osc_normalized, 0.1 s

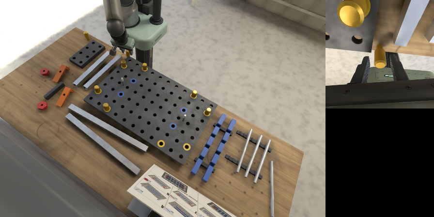R 261 175 54, -33 -9 -94, 26 -97 0, 38. Base. Camera 837 715 807, -44 -21 -87, -54 84 7

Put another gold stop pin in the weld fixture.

[-0.012, -0.005, -0.035, 0.000, 0.000, 0.000, 0.30, 0.000, 0.000, 0.000]
